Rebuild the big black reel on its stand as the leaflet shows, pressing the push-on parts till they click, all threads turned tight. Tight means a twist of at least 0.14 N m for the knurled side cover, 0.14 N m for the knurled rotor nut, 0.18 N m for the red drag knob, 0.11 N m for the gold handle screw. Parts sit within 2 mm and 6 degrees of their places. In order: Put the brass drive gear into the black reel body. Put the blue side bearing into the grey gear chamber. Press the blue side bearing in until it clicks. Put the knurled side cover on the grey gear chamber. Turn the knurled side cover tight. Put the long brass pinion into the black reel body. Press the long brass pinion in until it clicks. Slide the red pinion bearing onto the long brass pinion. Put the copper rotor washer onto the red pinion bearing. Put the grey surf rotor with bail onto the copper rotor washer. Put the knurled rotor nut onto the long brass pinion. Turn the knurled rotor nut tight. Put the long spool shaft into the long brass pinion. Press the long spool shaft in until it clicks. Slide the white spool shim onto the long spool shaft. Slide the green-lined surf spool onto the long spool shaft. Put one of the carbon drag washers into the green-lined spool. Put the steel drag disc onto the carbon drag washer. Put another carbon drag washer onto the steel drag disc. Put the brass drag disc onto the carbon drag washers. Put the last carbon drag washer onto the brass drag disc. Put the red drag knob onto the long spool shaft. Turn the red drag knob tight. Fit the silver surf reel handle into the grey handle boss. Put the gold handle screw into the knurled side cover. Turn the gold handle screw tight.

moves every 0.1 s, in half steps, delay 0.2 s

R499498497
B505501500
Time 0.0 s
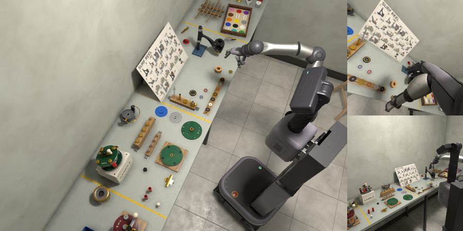C560 R583802515500600500431500573080t513490603i518589604m503590605r489590602e675762489

B517503500
B533505500
B547508500
B555509500
B557510500
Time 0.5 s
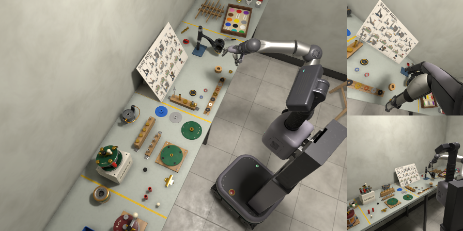C560 R577801519500600500431500573080t513490603i518589604m503590605r489590602e670762493

B552509500
B541507500
B526504500
hold
hold
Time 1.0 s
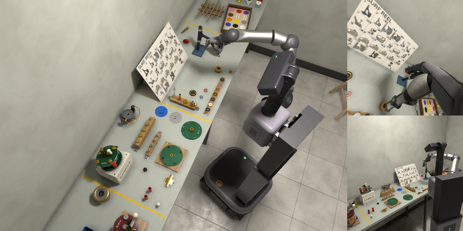C560 R555803536500600499431501573080t513490603i518589604m503590605r489590602e648762509

hold
hold
hold
hold
hold
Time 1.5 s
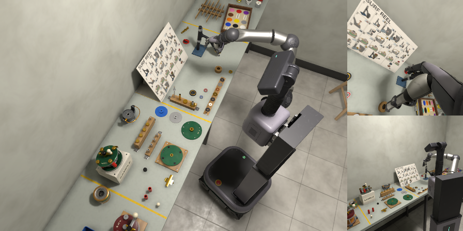C560 R555802536500600500431500573080t513490603i518589604m503590605r489590602e647762511

hold
hold
Rr500497501
Ri501500500m501500500r500480499
Ri502500500r501451484
Rm502500500r502449462
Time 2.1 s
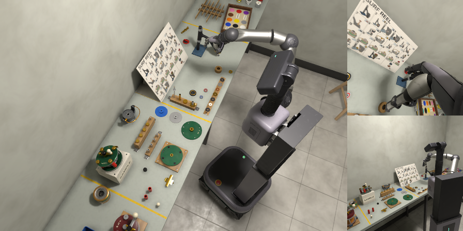C560 R555802537500600500431500573080t513490603i518589604m503590605r489590602e646762511

Rr502466457
hold
hold
Rr500500495
Rr500501497
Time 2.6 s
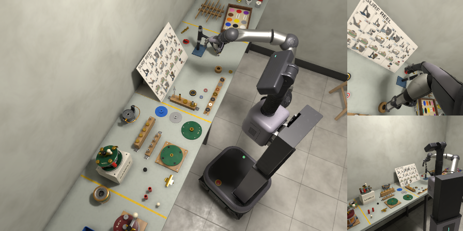C560 R555802537500600500431500573080t513489603i520589604m505590605r491533559e646762511

R496498500502500501500
R488498501504500504500
R479498505510502507500
R467496508514502512500
R454494510520500517500e483502503
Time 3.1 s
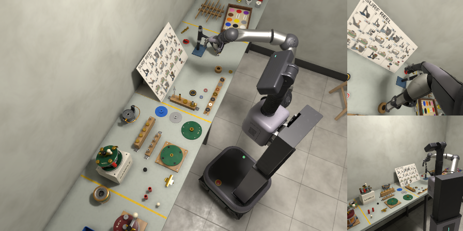C560 R554802537499600500431499573080t513489603i520589604m505590605r491534556e646762511

R442492509524498523500e479504505
R430490505528494530500
R420486495528488534500
R409486481528480537500
R400486463527472540500
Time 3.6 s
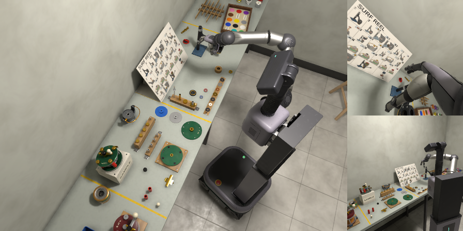C560 R545801539487598513433481571080t513489603i520589604m505590605r491534556e642762511

R395488442524462541500
R396488422519456543500e461510507
R405484409512450542500e464508504
R421482399507448539500e470506501
R436484391502446535500e475506501
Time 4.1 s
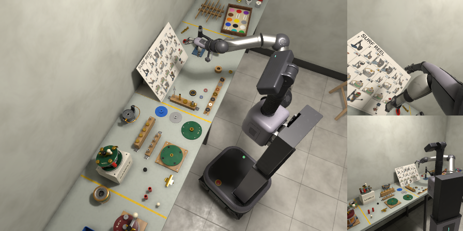C560 R525798533457587524430451552080t513489603i520589604m505590605r491534556e635762512

R452494383497444528500e478506500
R465508375492440516500e479506501
R478526370489438504500e479506501
R494544371491438491500e479506503
R510562379492442480500e479506501
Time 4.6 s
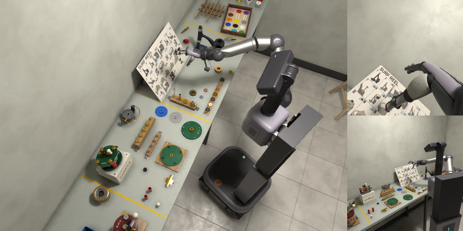C560 R511796510433574504429434525080t513489603i520589604m505590605r491534556e629763512

R524578391496448469500e479506501
R535588405498454461500e479506501
R541592424503464454500e479506501
R546594445507472452500e480506499
R547596465512484450500e480506499
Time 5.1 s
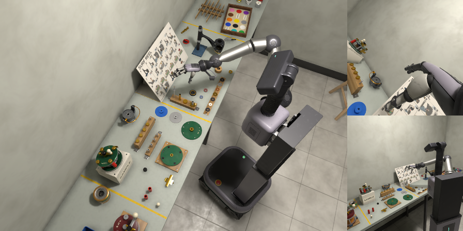C560 R513808486448582476416446497080t513489603i520589604m505590605r491534556e625764512

R547592483517492453500e481506497
R542580497520500456500e483506498
R537570507522504462500e485506499
R530560515523508467500e485506499
R524550519523510473500e486504497
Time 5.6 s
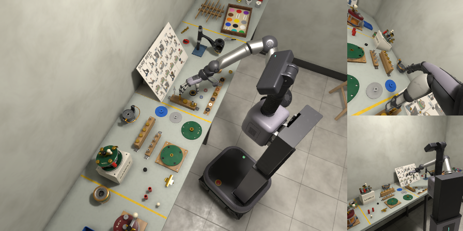C560 R523827479480595478404476483080t513489603i520589604m505590605r491534556e621765511

R518540522522512480500e487502498
R513532522521512486500e490502497
R508524520516510490500e492502498
R506516514514508494500e494502499
R504510511509506496500e496500500
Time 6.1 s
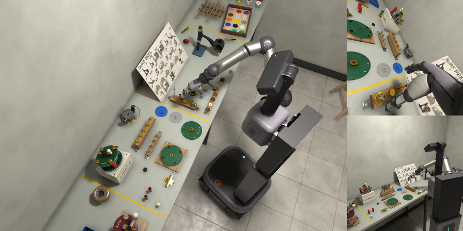C560 R529838483497600493401496488080t513489603i520589604m505590605r491534556e619766511

Re498500499
R502502501503502499500
hold
hold
hold
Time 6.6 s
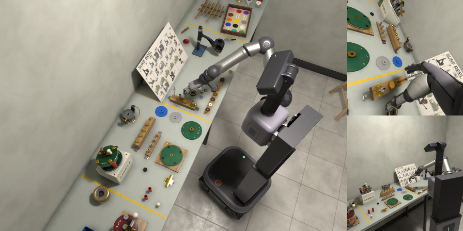C560 R530840486500600500400500492080t513489603i520589604m505590605r491534556e618766511

hold
hold
R499498497
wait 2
R499516497t500508501i500489501m500492500
R499536497t500512501i500485501m500488500
R500566496t500512501i500487500m500488500e471514499
R500584496t500512500i500489500m500488500e462522501
R500584496t500512500i500488500m500488500e462528503
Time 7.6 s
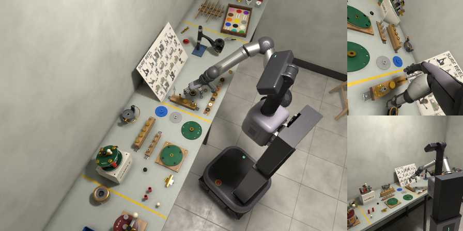C560 R530842486500600500400500492072t513496604i520579606m505583605r491534556e617766510

R499568497t500513500i500488500m500488500
R499542497t500512500i500488500m500488500
Rt500511500i500495500m500488500
Rt500508500i500495500m500495500
Rt500503500m500496500
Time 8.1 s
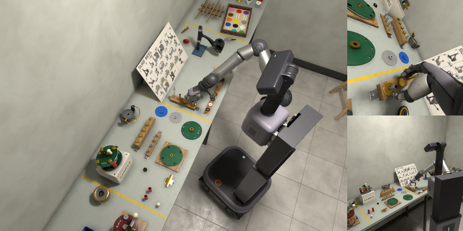C560 R530857486500600500400500492036t513514605i520562605m505565605r491534556e610771511

Rt500502499m500497499
Rt501514496i499492498m500491497r500500498
Rt500506499i500497499m500497499r500500499
Rt501513496i500493498m500495498r500500498
Rt499493502i501504501m500504502r500500501
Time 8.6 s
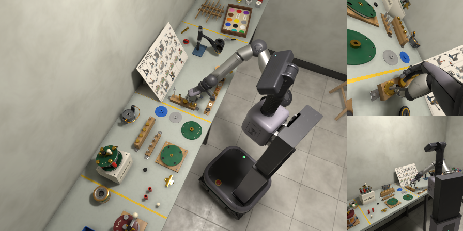C560 R530858485500600500400500492019t513523604i519555605m505555604r491534555e610771511

hold
hold
R504506500t500496501
R508516502
R510524503
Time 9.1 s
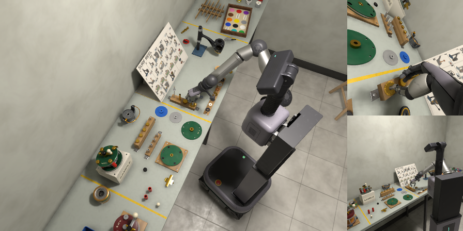C560 R530858485500600500400500492020t512523604i520556605m505556605r491534555e610771511

R505526503
R502518501
hold
hold
hold
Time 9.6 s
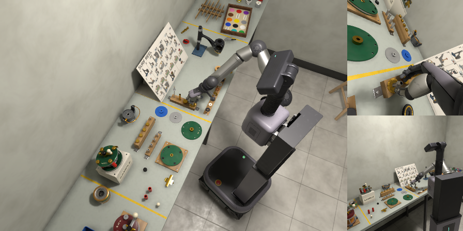C560 R531862486500600500400500492022t512522605i520556605m505556605r491534556e610774512

Rt500505500i500496500m500495500
Rt500506500
Rt500506500i500495500m500494500
Rt500505500i500495500m500494500
Rt500505500i500495500m500494500
Rt500505500i500495500m500494500
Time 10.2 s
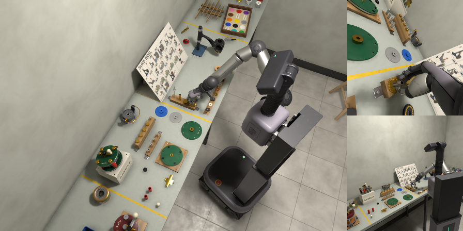C560 R531862486500600500400500492011t512528605i520552605m505551606r491534556e610774513

Ri500495500m500499499
Rt500500499i500495500
Rt500503499m500497499
Rt500507498i499499499m500494498r500500499
Rt501511497i499499499m499493498r500500497
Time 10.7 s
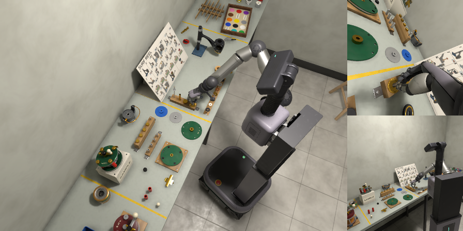C560 R531862486500600500400500492004t513530605i521546606m506549606r491534556e610774513

hold
Ri499497498
Rm500493497r500500498
Rt500508497r500500498
hold
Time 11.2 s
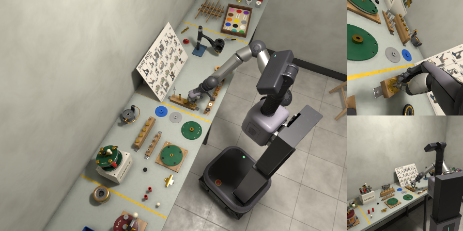C560 R531862486500600500400500492002t513532605i520546605m505547606r491534553e610774513

Ri499497499r500500498
hold
hold
R501486498t499508497r500501498
R503470499503500499500
R506456505506500496500
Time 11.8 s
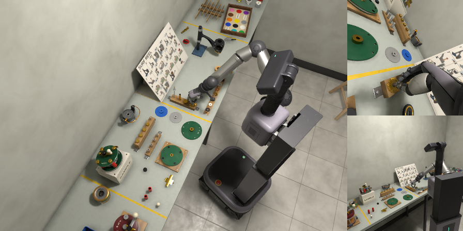C560 R531862486500600500400500492002t513532604i520546605m505547606r491534550e610774513

R510452516511498492500
R519456539519494485500r500501499
R525462557525492477500
R534468571532488472500
R537474577534488468500
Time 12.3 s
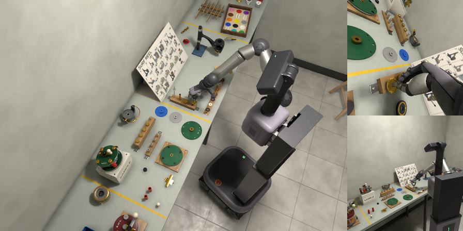C560 R533854490505600507401505491002t513532604i520546605m505547606r491535548e613766509

R540478581537486467500
R540484581538488465500e506494496
R540488581538488465500
R538492580538488465500
R538494580537488467500
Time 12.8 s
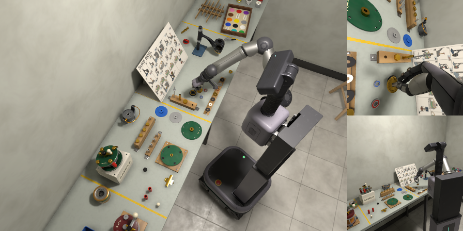C560 R540850505522593529405527487002t513532604i520546605m505547606r491536547e615764508

R538496580539488468500
R540500581539486468500t498508498
R540502581539486468500e484498492
R542502582537488467500
R540502581537488467500
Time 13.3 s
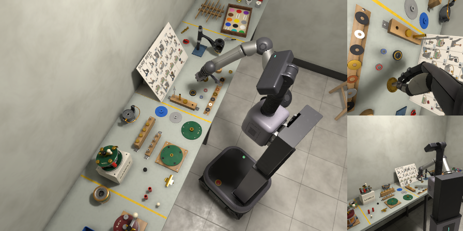C560 R548848523538575554414551489002t513532604i520546605m505547606r491536547e614763506

R542502582537488467500
R540504581539488468500
R542504582539488468500e477510493
R541504583539488468500
R541504583537486467500
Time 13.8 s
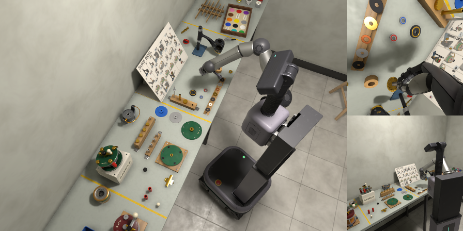C560 R557848540546549574429570498002t512532605i520545605m505547606r491536547e610763504

R542504582537486467500
R541504579536488469500
R539502574535488471500e476524503
R532502561528490476500i500498500
R523500543521492481500
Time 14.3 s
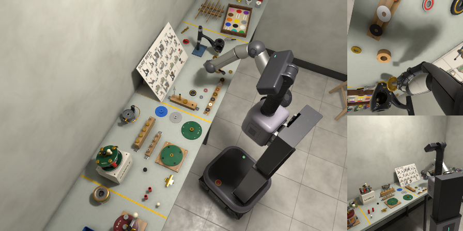C560 R565849558547518587446583512002t512532605i520545605m505547606r491536547e604766503

R512500524
hold
hold
R501498498
hold
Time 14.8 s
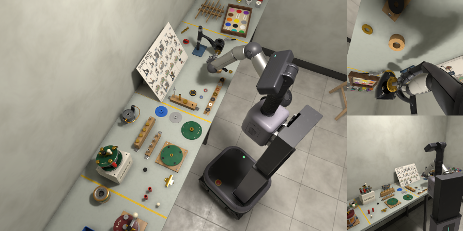C560 R569849567543500590455587522002t512532605i520545605m505547606r491536547e602770504

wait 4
R503500508504498497500
R507502522508494497500
R513504536512490495500
R516506544514488494500
R516506544512490495500
R516502539509494496500
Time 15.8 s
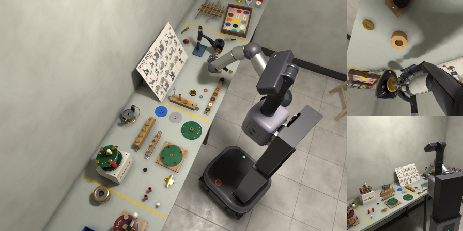C560 R570849571540495591456586524002t512532605i520545605m505547606r491536547e601771505

R516500535
R516498531503498499500t500509497
R515498528
R511498522
R508498515
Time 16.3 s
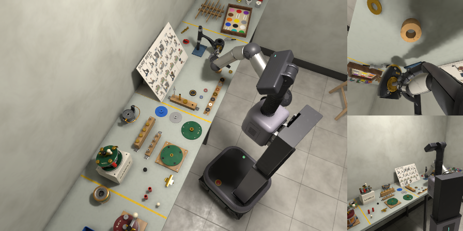C560 R573850579537490592457586526002t512532605i520545605m505547606r491536547e602773507

R506498510
R505498507
R504498504
hold
R500496500
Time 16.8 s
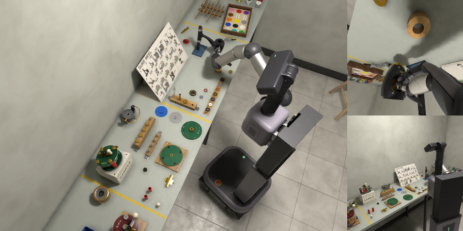C560 R575850583536490593457586526001t512532605i520545605m505547606r491536547e603774508

hold
hold
R499498497
hold
hold
R505498507t501512496i499496498m499491496e509504509
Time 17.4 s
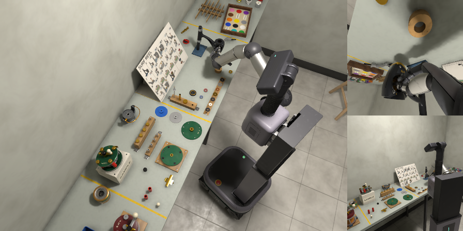C560 R575850583536490593457586526001t512532605i520545605m505547606r491536547e603774508

R509498518t501516494i498494498m499490495
R515498528
R516498531i498494498m500490495
R518496536t501519492i499494497m500489494
R520496539t502522490i498493496
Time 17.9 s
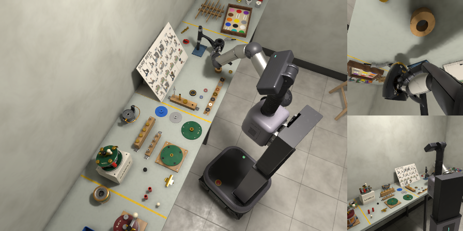C560 R576850585536491593456586526000t513532605i520544605m505546606r491536547e604775510

R520496539t503525489i498493497m499489494
hold
hold
hold
R513492527
R510492516
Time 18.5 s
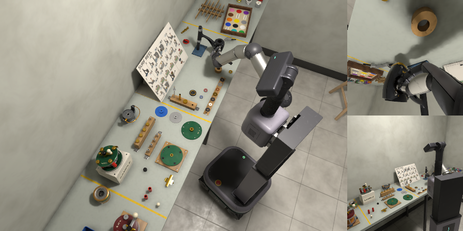C560 R576851585535491593456586525000t513530605i519541603m504543604r491536547e605776510

R505492507
R502494501t502520492i499495498m500493496
Rt500506498i500498499m500497499
R503496504t500498500i500500499m500500499
Rt500496501i500502500m500502500
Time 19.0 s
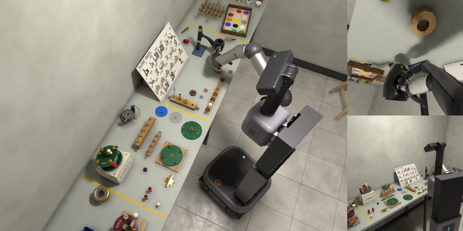C560 R576850585536490593457586526000t513531605i519542604m503544605r491536547e604775510

Rt500496500i500503500m500503500
Rt500495500i500505501m500504500
Rt500497499i501509501m500507500r500499504
Ri501511502m501508501
Ri501512503m501508502r500499504
